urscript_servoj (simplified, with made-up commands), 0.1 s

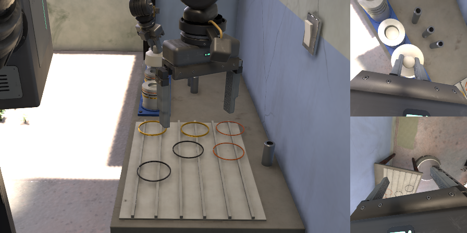R joints 150 51 -137 120 -77 31 -138, 418 -402 409, 0 0 -100, -97 -26 0, 110. L joints 101 74 -118 99 -60 -21 -30, 497 602 182, 32 25 -91, 62 -79 0, 28. Torso joints 828. Base. Camera 270 -943 700, 17 86 -47, 98 -19 2
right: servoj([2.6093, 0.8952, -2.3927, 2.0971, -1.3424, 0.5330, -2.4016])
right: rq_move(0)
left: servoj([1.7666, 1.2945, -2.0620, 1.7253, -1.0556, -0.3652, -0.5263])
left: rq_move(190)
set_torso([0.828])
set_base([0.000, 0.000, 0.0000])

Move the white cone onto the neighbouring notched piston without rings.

right: servoj([2.6091, 0.8981, -2.3943, 2.0972, -1.3425, 0.5311, -2.4039])
left: servoj([1.7532, 1.3112, -2.0429, 1.5390, -0.9996, -0.2769, -0.7127])
left: rq_move(221)
set_base([0.000, 0.000, -0.0001])
